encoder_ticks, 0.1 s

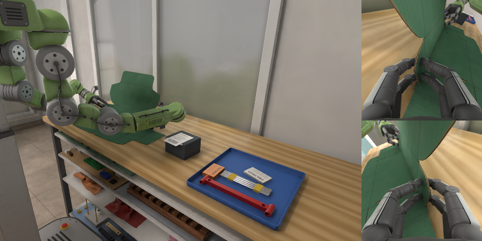R joints 26 -1 55 42 108 -129 60, 551 -191 39, 22 84 -49, 91 -36 -21, 0, tips 19 -3 144, 18 10 146, -18 10 144, -18 -4 145. L joints 27 1 43 56 111 -133 66, 546 194 39, 24 -84 -49, -90 -37 21, 0, tips 19 2 145, 18 -11 146, -18 -10 145, -18 4 145. Torso joints 640. Base. Camera -317 -994 508, 77 53 -36, 58 -81 3
2348,2038,2673,2521,3275,576,2727,0,19,-3,144,18,10,146,-18,10,144,-18,-4,145,2358,2064,2539,2680,3313,539,2799,0,19,2,145,18,-11,146,-18,-10,145,-18,4,145,640,0,0,2048

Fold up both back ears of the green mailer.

2358,2089,2616,2505,3339,535,2634,0,18,17,131,18,-25,122,-18,-17,127,-18,26,124,2365,2096,2529,2628,3361,514,2690,0,19,-19,131,18,25,122,-18,19,127,-18,-28,122,638,0,0,2048
